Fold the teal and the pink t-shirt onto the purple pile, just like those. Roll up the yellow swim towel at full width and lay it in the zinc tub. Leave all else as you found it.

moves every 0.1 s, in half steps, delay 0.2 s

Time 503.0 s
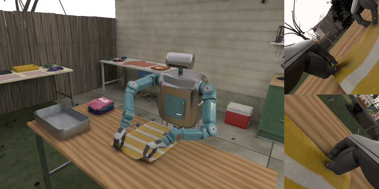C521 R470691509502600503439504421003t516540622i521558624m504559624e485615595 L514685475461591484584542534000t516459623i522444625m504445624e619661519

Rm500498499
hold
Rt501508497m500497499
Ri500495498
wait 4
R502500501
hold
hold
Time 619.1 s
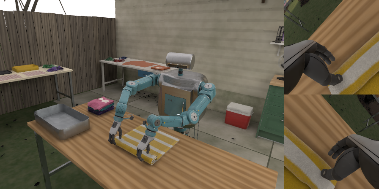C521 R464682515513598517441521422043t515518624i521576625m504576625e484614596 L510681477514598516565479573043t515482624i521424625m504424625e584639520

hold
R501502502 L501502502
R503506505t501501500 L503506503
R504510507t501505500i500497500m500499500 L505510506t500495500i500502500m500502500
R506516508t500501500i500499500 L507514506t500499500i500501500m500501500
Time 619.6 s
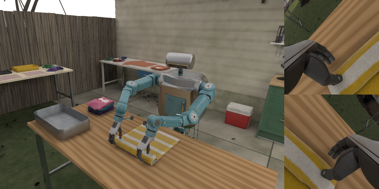C521 R464682515513598517440521422043t515518624i521576625m504576625e483614597 L510682477514598515565479573043t515482624i521424625m504424625e584640520

R507518506t500504500i500497500m500498500 L507518506t500496500i500502500m500502500
R505520506t500499500i500501500m500499500 L505522506t500501500i500500501m500501500
R503520503i500501500 L501522504i500500501m500501500
R501518502i500501500e502502499 L499516502t500502500i500499500m500499500
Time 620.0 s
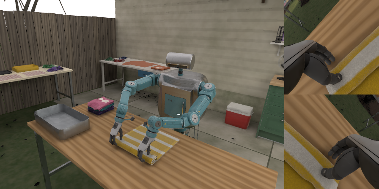C521 R466685517512598517440521422038t515521624i521574625m504574625e482616598 L512685478514598515565479573039t515479624i521426625m504426625e586643520

R500514500 L500512500i500500499m500499500
R500508500 L500510500
R500506500t500499500
hold
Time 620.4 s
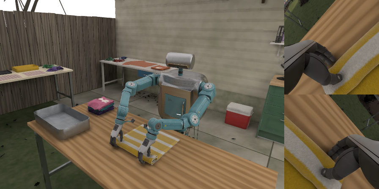C521 R466688517513598517440521422040t515520624i521575625m504574625e483617598 L512688478514598515565479573041t515481624i521426625m504425625e586644521

L502502501
Rt500499501
hold
hold
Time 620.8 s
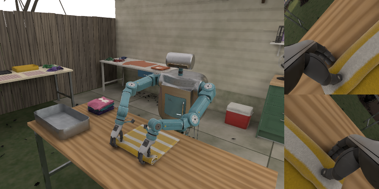C521 R466689517513598517440521422040t515519624i521575625m504574625e483617598 L512689479514598515565479573040t515481624i521425625m504425625e586644521

Rt501500500i500499500 Lt500498500m500501500
R501502502501500498500t500502500i500497500m500498500 L500500500502500499500t500494500i500503500m500502500
R501502502502500499500t500505499i500498500m500499500 L501500502503500497500t500500501i500499500m500501500
R501502502502500499500t500502500m500498500 L501502502503500497500t500496500i500502500m500502500
R503502503502500499500t500502500i500499500m500499500 L503502503t500498500m500502500
R503500503t500506499i500496500m500498500 L503500503i500501500m500501500
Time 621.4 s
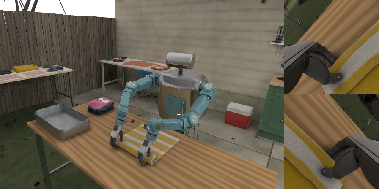C521 R466689517513597518441522423036t515522624i521572625m504573625e483617598 L512689479515597517565477573037t515478625i521426625m504426625e585643521

R503500503501500498500t500503500i500495500m500496500 L503500503t500493499i500503500m500502500
R503500503t500503500i500498500m500499500 L503502503t501488497i500507499m500504499
R503500503498500501500t501509499i500495499m500497500 L503500505499500502500t501486497i500509499m500505499
R503500505494500505500t501514497i500492498m500495499 L503500505497500503500t501488497i499508499m500505499
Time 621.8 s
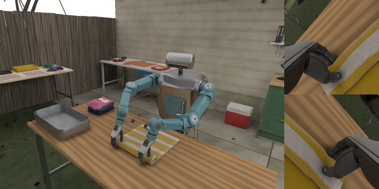C521 R467689518515597519441524423029t515525624i521569625m504570625e482617598 L513689480516597517565477573030t515474624i521429625m504429625e586644521

R503498505492500506500i500492498 L503500503492500506500m500504499
R503498503491500508500t501511497i499493499m500495499 L503498503489500507500t500494498i500505499m500504499
R505500506491500508500m500496499 L505498504491500508500t500495499
R505500506492500506500i500495499m500496499 L505500506494500507500t500495499i500504499m500503500
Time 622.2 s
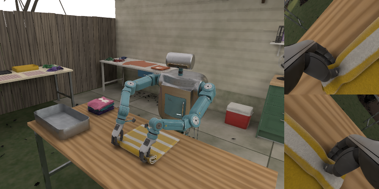C521 R467688519511598515440519422014t516535622i521563624m504566625e479615601 L513688481513598514565481573013t516463622i520436624m504434624e590648521

R505500506492500506500t500507498i500495498m500496499 L505498506494500507500t500495499i500504499m500503500
R505500506492500506500i500494498 L505500506492500506500t500495499
R505502506493500504500 L505500506492500506500t500495499i500505499m500503500
R505502506494500505500 L504500507494500507500t500494499
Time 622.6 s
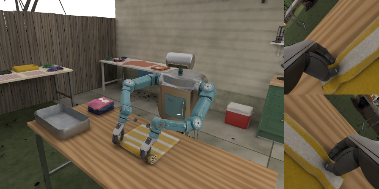C521 R468688520506599509439511421011t516537622i521562624m504564624e476613605 L514688481507599508566489574009t517461622i521437624m504436624e594652521

R505502506494500505500m500497499 L505500506496500505500t500494498i500506498m500504499e518508497
R505500506495500503500 L505500504497500503500
R503500503497500503500 L503500503497500503500t500493498i500507498m500504499
R501502502 L501502502498500501500
